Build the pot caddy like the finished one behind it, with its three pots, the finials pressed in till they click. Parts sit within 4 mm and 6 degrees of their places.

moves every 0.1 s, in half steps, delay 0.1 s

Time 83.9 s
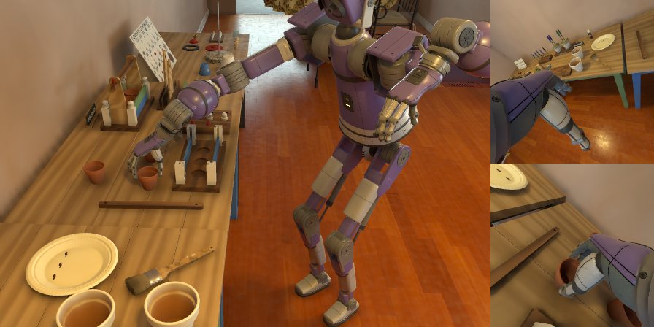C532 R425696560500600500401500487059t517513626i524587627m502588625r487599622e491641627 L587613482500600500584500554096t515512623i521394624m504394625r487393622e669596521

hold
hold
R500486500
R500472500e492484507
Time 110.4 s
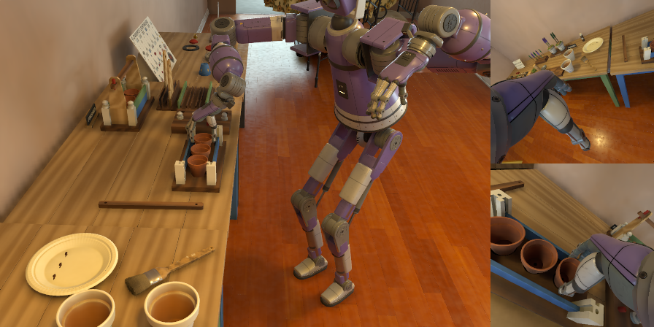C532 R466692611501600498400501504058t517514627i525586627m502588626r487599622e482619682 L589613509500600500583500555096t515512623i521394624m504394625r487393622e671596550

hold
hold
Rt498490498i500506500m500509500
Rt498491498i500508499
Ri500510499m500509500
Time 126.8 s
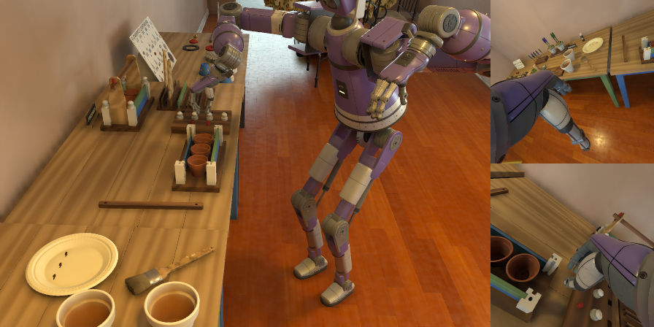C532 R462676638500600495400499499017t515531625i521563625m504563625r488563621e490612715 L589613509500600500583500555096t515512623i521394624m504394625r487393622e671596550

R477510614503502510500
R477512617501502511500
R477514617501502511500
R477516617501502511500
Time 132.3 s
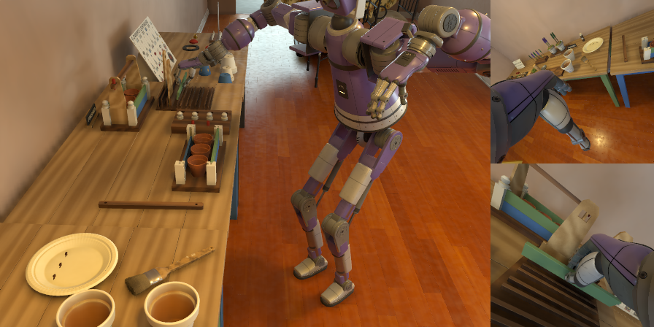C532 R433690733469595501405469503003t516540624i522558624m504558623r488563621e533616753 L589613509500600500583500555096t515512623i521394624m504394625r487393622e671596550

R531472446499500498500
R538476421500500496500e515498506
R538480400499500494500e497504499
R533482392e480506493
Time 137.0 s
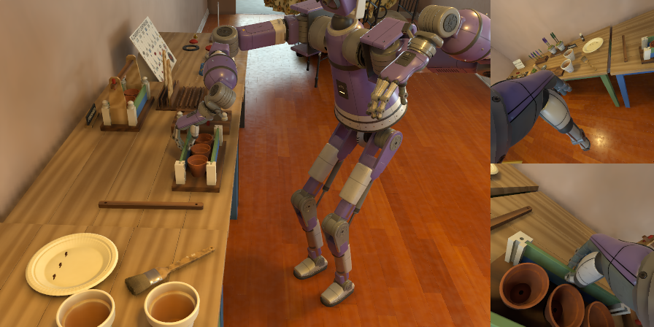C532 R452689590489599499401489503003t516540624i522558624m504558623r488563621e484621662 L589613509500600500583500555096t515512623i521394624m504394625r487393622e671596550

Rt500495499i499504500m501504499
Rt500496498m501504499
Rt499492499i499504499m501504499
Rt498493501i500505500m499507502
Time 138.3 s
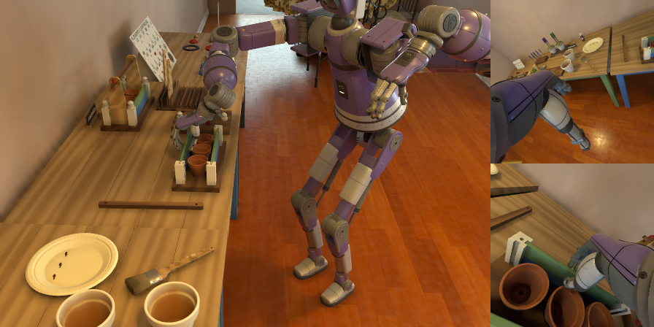C532 R452689590489599499401489503022t515530625i521566625m504567624r488563621e484621662 L589613509500600500583500555096t515512623i521394624m504394625r487393622e671596550

R501468502t500495500e497476506
R496458509r500501500e495474512
R490462524t500499500
R482470549t500501500
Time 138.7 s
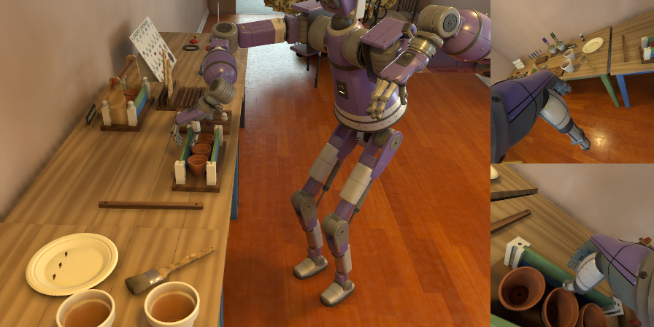C532 R452684591489599499401489503027t515525625i521567626m504567625r487568622e483618663 L589613509500600500583500555096t515512623i521394624m504394625r487393622e671596550

R474476572499500498500
R466476590501500497500e492480592
R463478601501500497500e498478602
R465480605501500497500e504482601
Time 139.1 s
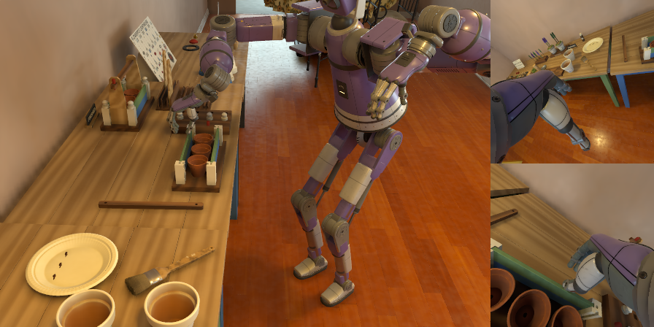C532 R447678604490599499401490503026t515526625i521567626m504567625r488568622e481614677 L589613509500600500583500555096t515512623i521394624m504394625r487393622e671596550

R465482605501500497500e511486600
R466482607501500497500e518488600
R469480607501500497500e524490595
R472480605501500497500
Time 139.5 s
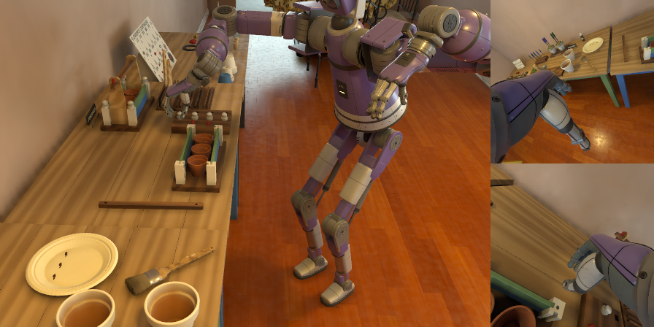C532 R440674625492600499400492503026t515526625i521567626m504567625r488568622e483611698 L589613509500600500583500555096t515512623i521394624m504394625r487393622e671596550

R472476605501500497500
R476474608500502496500
R480470606
R483470604501500497500
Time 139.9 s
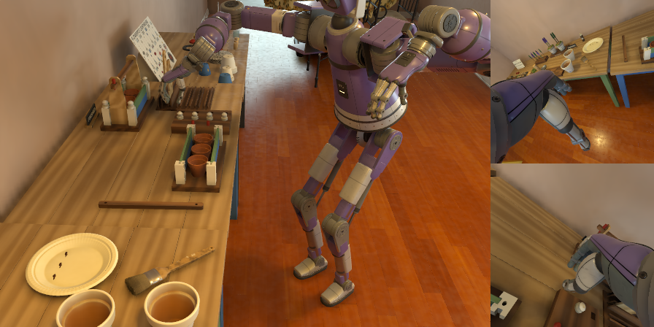C532 R435670647494600499400494503026t515526625i521567626m504567625r488568622e491610717 L589613509500600500583500555096t515512623i521394624m504394625r487393622e671596550

R485468603
R487466606501500497500
R486466605501500497500
R484466606501500497500
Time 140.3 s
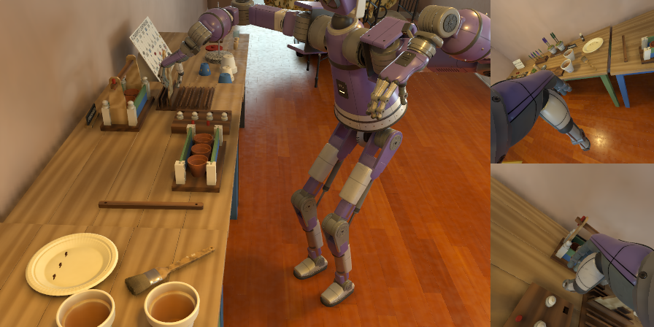C532 R432663669496600499400496503026t515526625i521567626m504567625r488568622e501611732 L589613509500600500583500555096t515512623i521394624m504394625r487393622e671596550

R482468607501502497500
R480470606
R479472604501500497500
R478474607
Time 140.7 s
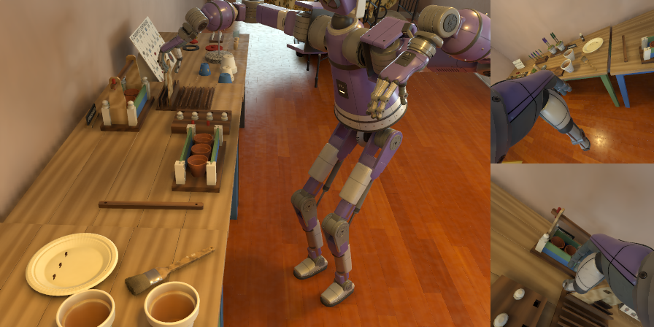C532 R428656691497600499400497504026t515526625i521567626m504567625r488568622e510612741 L589613509500600500583500555096t515512623i521394624m504394625r487393622e671596550

R477478605501500497500e523508517
R478482600e516508512
R481490584501500497500e508506507
R485498563e505502504
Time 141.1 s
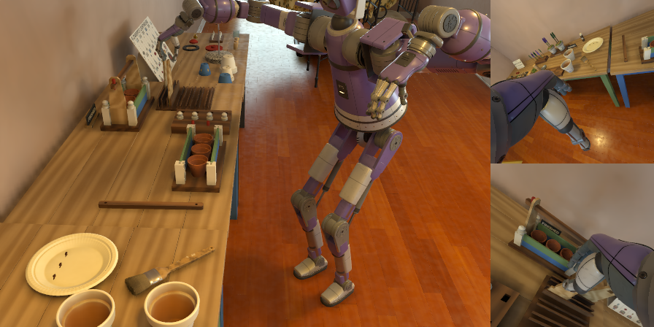C532 R424652712499600500400500503026t515526625i521567626m504567625r488568622e515613745 L589613509500600500583500555096t515512623i521394624m504394625r487393622e671596550

R489506538e503502501
R496506518e501502502
R498504505
hold
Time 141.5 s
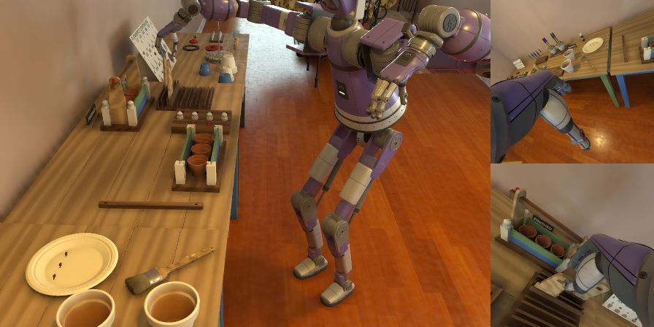C532 R422652721500600500400500503026t515526625i521567626m504567625r488568622e516613745 L589613509500600500583500555096t515512623i521394624m504394625r487393622e671596550

hold
R499516498
R499532498500502500500
R500546500
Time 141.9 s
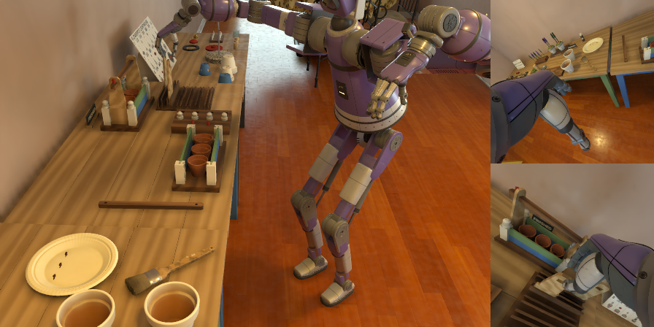C532 R421653721500600500400500503026t515526625i521567626m504567625r488568622e516613745 L589613509500600500583500555096t515512623i521394624m504394625r487393622e671597550

R500550500
R500554500
R500550500
R500544500
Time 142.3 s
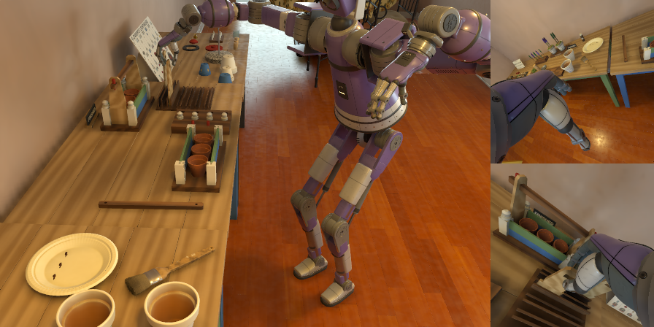C532 R421663721500600500400500504026t515526625i521567626m504567625r488568622e517614745 L589613509500600500583500555096t515512623i521394624m504394625r487393622e671597550

R500532500
R500518500
hold
hold
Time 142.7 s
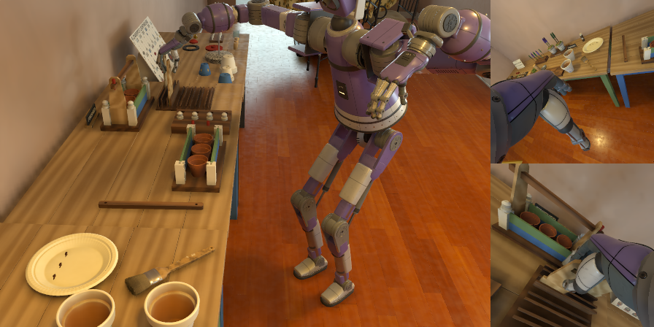C532 R421670721500600500400500504026t515526625i521567626m504567625r488568622e516614745 L589613509500600500583500555096t515512623i521394624m504394625r487393622e671597550

hold
Rt500510500i501496500m499496501
Rt501511499i501491498m500492497
Rt501512499m500491497
Rt502514497i500491497m500491496
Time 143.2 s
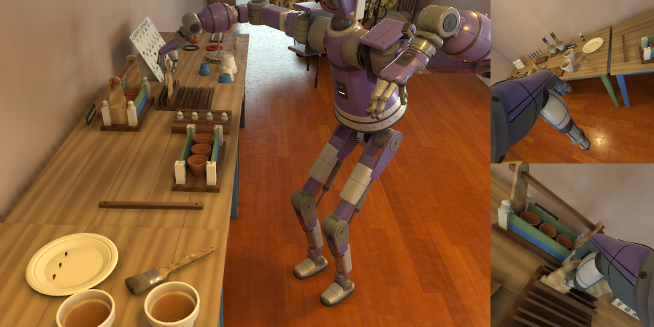C532 R421670721500600500400500504012t516535624i522562625m504562624r488568622e516614745 L589613509500600500583500555096t515512623i521394624m504394625r487393622e671597550

Ri499493498m500493497
Rt502513496i499493498m500493497
Rt502515495m501493496
Rt501517494
Rt501518494m501493497
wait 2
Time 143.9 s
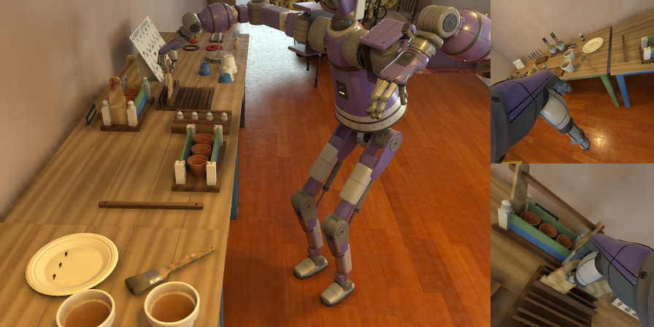C532 R421670721500600500400500504003t516541624i522558624m504558623r488568622e516614745 L589613509500600500583500555096t515512623i521394624m504394625r487393622e671597550

hold
R500484500
R500466500
R500450500
R500444500
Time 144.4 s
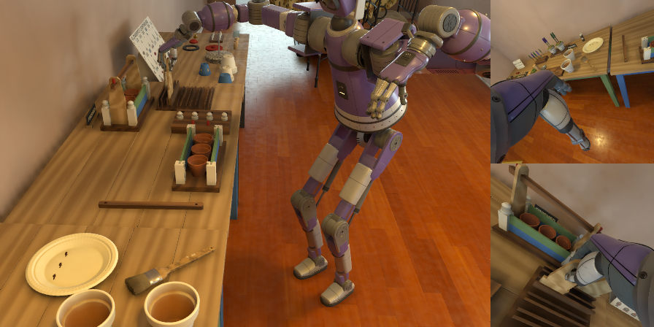C532 R421667721500600500400500504003t516541624i522559624m504559623r488568622e517614745 L589613509500600500583500555096t515512623i521394624m504394625r487393622e671597550

R500452500
R500466500
R500480500
hold
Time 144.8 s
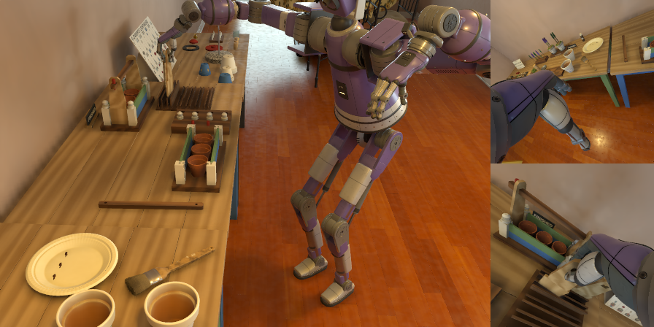C532 R421657721500600500400500504002t517541624i522559625m504558623r488568622e517613745 L589613509500600500583500555096t515512623i521394624m504394625r487393622e671597550

hold
hold
R504492482500498500500
R509484463500496500500
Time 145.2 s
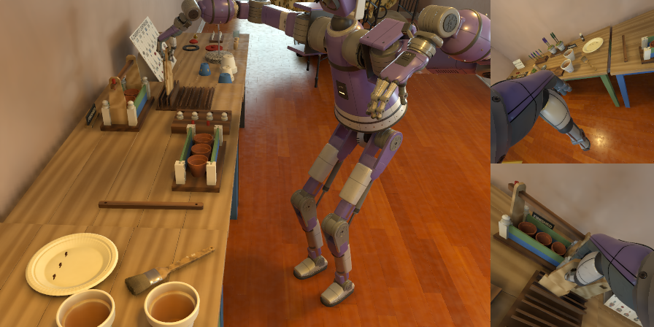C532 R421656721500600500400500504002t517541624i522559625m504558623r488568622e517613745 L589613509500600500583500555096t515512623i521394624m504394625r487393622e671597550

R515478434500486500500
R521480415500474500500
R526482400500466500500
R528484392500464500500
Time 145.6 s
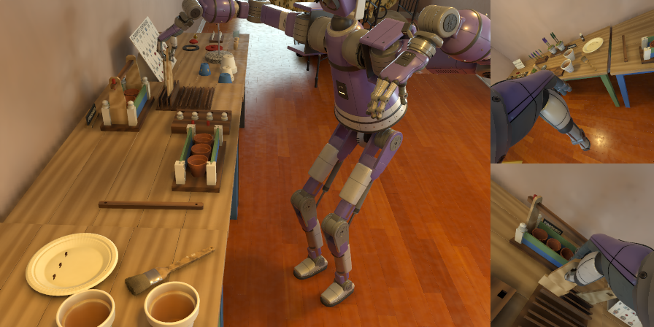C532 R424653710500600500400500495002t517541624i522559625m504558623r488568622e516613745 L589613509500600500583500555096t515512623i521394624m504394625r487393622e671597550

R527486390499464498500
R529486389499464498500
R530488391499464498500
R527486390500464500500
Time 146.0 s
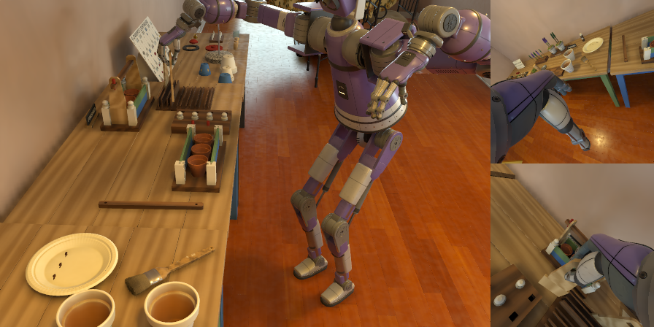C532 R430650687500600500405500470002t517541624i522559625m504558623r488568622e511612741 L589613509500600500583500555096t515512623i521394624m504394625r487393622e671597550

R529488389500462500500
R529488389497464499500e463486463 Le500500500
R530490391497464499500
R530486391499464498500
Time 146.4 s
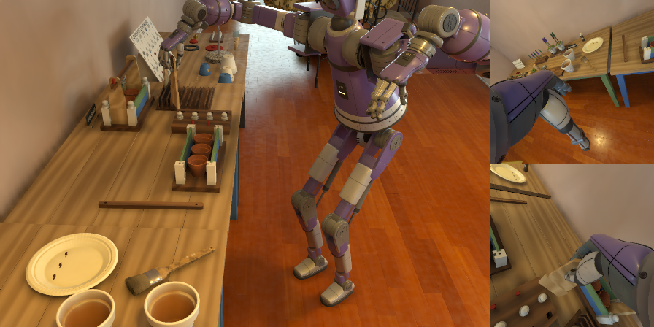C532 R436648665501600500416501446002t517541624i522559625m504558623r488568622e504611735 L589613509500600500583500555096t515512623i521394624m504394625r487393622e671597550

R532492394501464497500
R531490393500464500500
R535490391498464501500e460484442
R536492390497464499500
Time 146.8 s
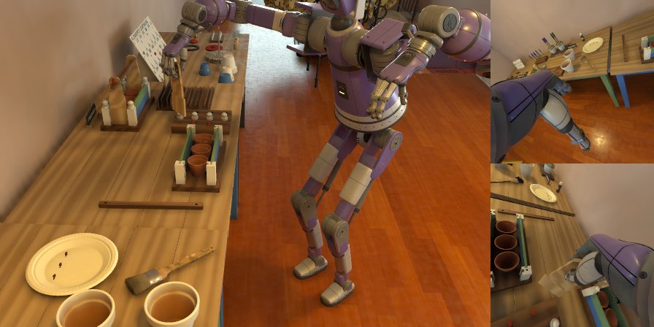C532 R442645643501600500432501426002t517541624i522559625m504558623r488568622e495608724 L589613509500600500583500555096t515512623i521394624m504394625r487393622e671597550

R537494391499464498500
R537496391500464500500
R534498393500464500500
R532498390499462498500e472494415
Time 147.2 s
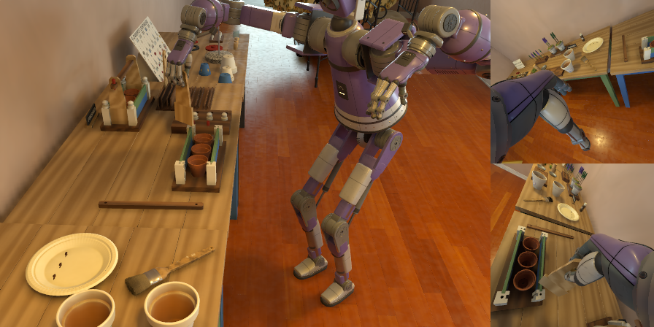C532 R450644620502600500453501412002t517541624i522559625m504558623r488568622e488606710 L589613509500600500583500555096t515512623i521394624m504394625r487393622e671597550

R528498387497462499500e475492404
R525498387498464501500
R525500389500466500500
R526502388500464500500
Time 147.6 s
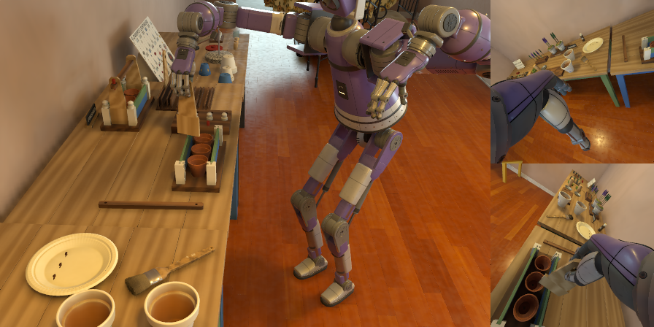C532 R456643597502600500478501402002t517541624i522559625m504558623r488568622e482605691 L589613509500600500583500555096t515512623i521394624m504394625r487393622e671596550

R525500389498466501500
R525504389500468500500e513502377
R522506400500480500500e520500394
R515510418e521502412
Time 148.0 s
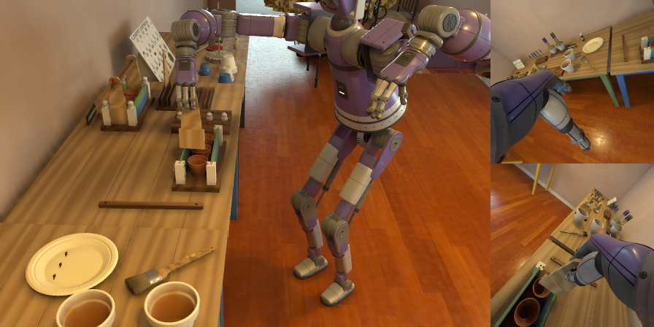C532 R461644574502600501503501400002t517541624i522559625m504558623r488568622e483606666 L589613509500600500583500555096t515512623i521394624m504394625r487393622e671597550

R511516443e517506444
R505518472498500501500
R501514490
hold
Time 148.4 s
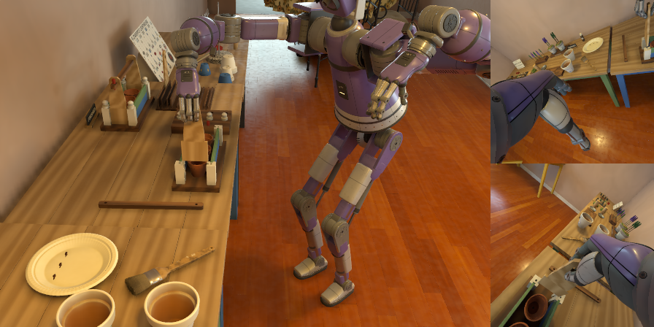C532 R464647562502600501507501400002t517541624i522559625m504558623r488568622e486607653 L589613509500600500583500555096t515512623i521394624m504394625r487393622e671597550

hold
R500498500
hold
hold
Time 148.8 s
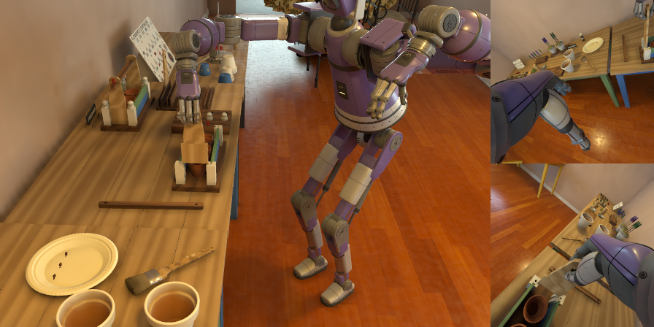C532 R464648561502600501507501400002t517541624i522559625m504558623r488568622e486607653 L589613509500600500583500555096t515512623i521394624m504394625r487393622e671597550

hold
R499498498
hold
R500498500
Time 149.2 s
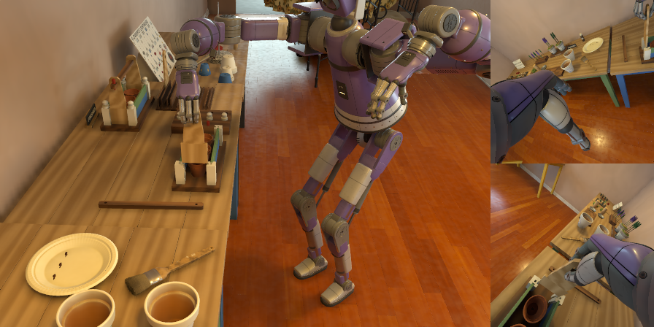C532 R464647561502600501506501400002t517541624i522559625m504558623r488568622e486607653 L589613509500600500583500555096t515512623i521394624m504394625r487393622e671597550

hold
hold
R501504502
R502510503500498500500
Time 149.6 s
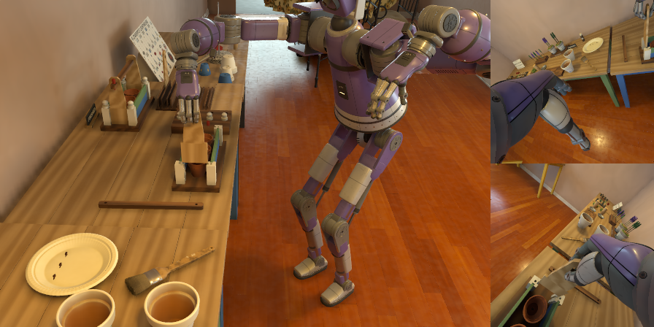C532 R464647561502600501506501400002t517541624i522559625m504558623r488568622e486607653 L589613509500600500583500555096t515512623i521394624m504394625r487393622e671597550

R500514504
R499512503
R500508500
hold
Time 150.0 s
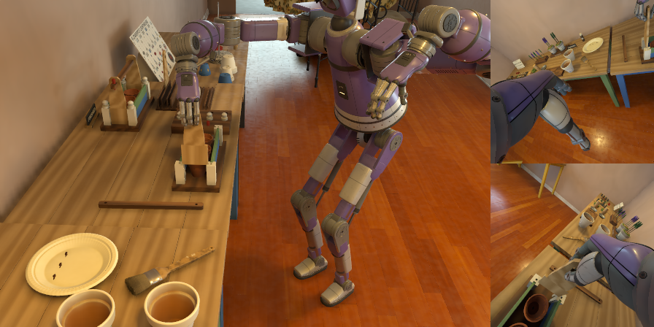C532 R464650562502600501507501400002t517541624i522559625m504558623r488568622e486608653 L589613509500600500583500555096t515512623i521394624m504394625r487393622e671597550

hold
hold
R500516500
R500532500
R500546500
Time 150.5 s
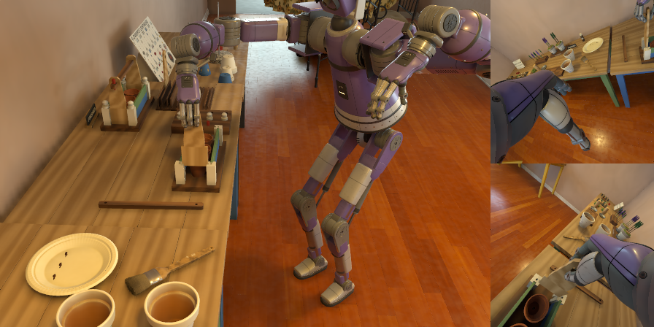C532 R464652562502600501507501400002t517541624i522559625m504558623r488568622e486609653 L589613509500600500583500555096t515512623i521394624m504394625r487393622e671597550

R500546500
R500548500
R500548500
R500540500
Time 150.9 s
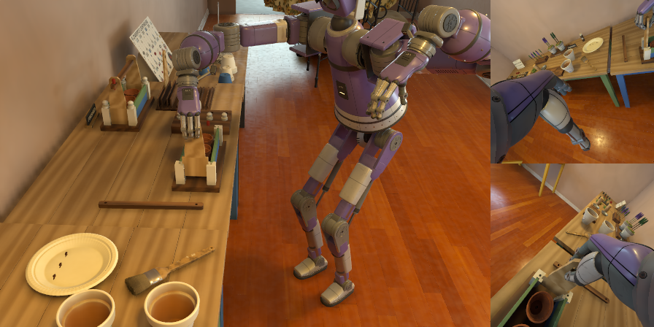C532 R464662562502600501507501400002t517541624i522559625m504558623r488568622e486615654 L589613509500600500583500555096t515512623i521394624m504394625r487393622e671597550

R500530500
R500516500e500500500
R500506500
hold
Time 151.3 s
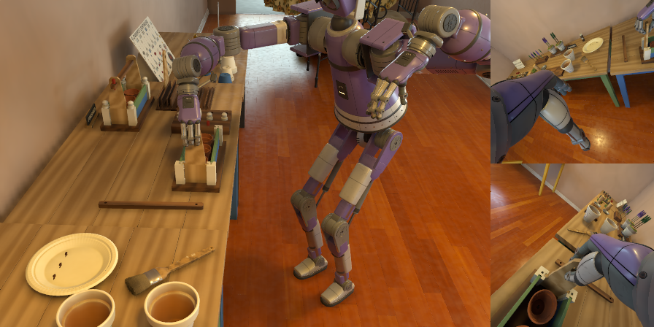C532 R464667562502600501507501400002t517541624i522559625m504558623r488568622e486618654 L589613509500600500583500555096t515512623i521394624m504394625r487393622e671597550

hold
Rt498493500i499504500m500504500
Rt499494499m501504499
Rt500495499i498504500m501504500
Rt499492499i500504499m501504499
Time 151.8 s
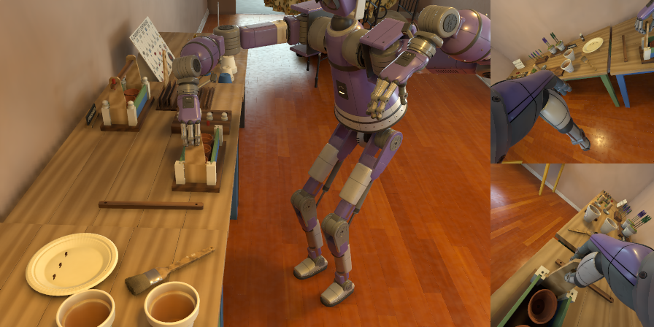C532 R464667562502600501507501400008t516538624i521562624m504560622r488568622e486617654 L589613509500600500583500555096t515512623i521394624m504394625r487393622e671597550

Rt498492500i501505500m500507501
Rt497494501i501505501m499506502
Rm499503502
Rm499500502
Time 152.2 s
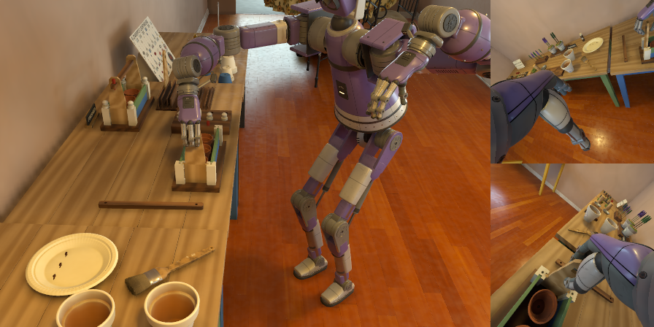C532 R464667562502600501507501400022t514530623i521567624m505567623r488568622e486617654 L589613509500600500583500555096t515512623i521394624m504394625r487393622e671597550

hold
Rm500500501
hold
hold
R500480500t502497500i500498500
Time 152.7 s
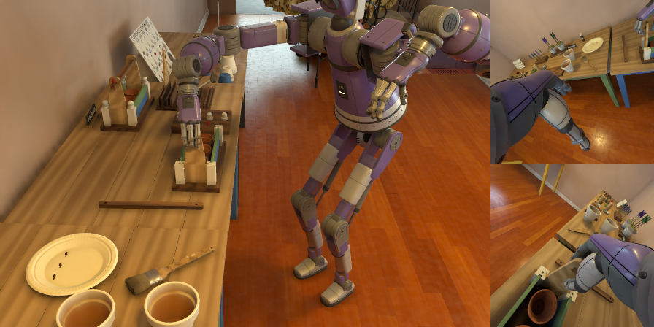C532 R464667562502600501507501400024t513529624i521569625m504567625r488568622e486617654 L589613509500600500583500555096t515512623i521394624m504394625r487393622e671597550

R500456500
R500432500
R501426502
R498436508
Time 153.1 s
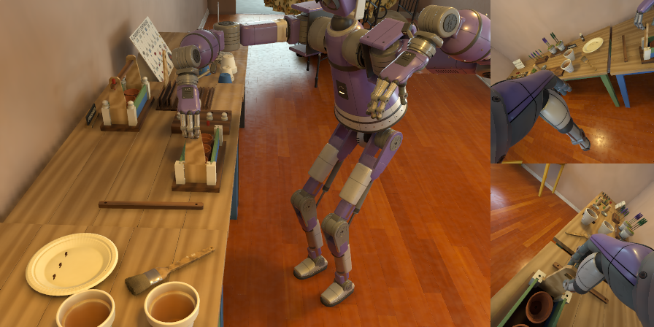C532 R464657562502600501507501400026t515526624i521567625m504567625r488568622e486614654 L589613509500600500583500555096t515512623i521394624m504394625r487393622e671597550

R492456523
R483476551
R475486578500504500500e480488578
R468494598500514500500
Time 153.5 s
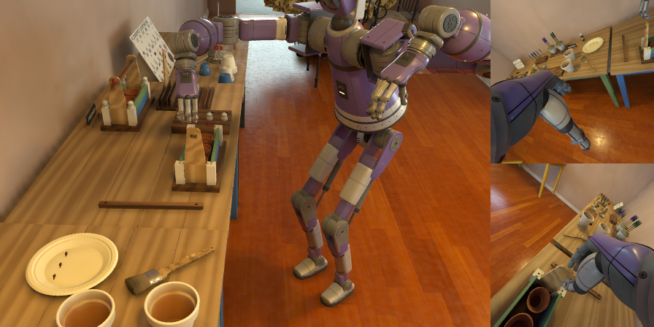C532 R462649569502600501507501400026t515526624i521567625m504567625r488568622e484609658 L589613509500600500583500555096t515512623i521394624m504394625r487393622e671597550

R468498610502526499500
R467502613502532499500
R466504614500532500500
R467506615500532500500e511498613
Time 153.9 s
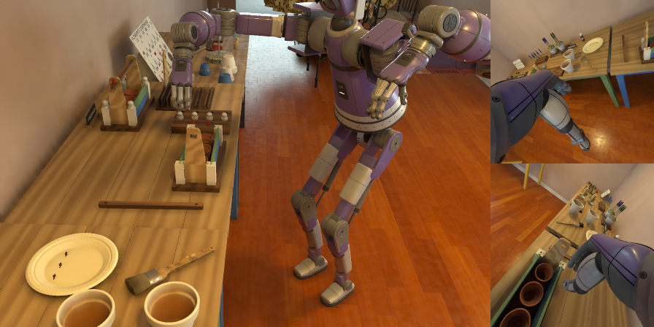C532 R455649591502600501489501401026t515526624i521567625m504567625r488568622e481608680 L589613509500600500583500555096t515512623i521394624m504394625r487393622e671597550

R469506612500532500500e518492600
R468506615500534500500
R468504615500532500500
R470510614502532499500
